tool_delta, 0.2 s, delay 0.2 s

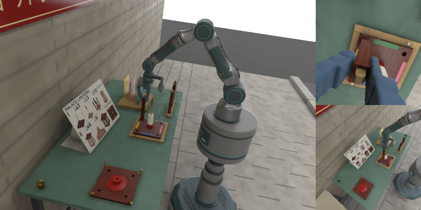R 7 796 1380, 0 100 0, 98 0 -19, 21. Base. Camera 985, 6 51 86, 99 -11 0

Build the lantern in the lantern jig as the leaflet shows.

R500502500500500500513
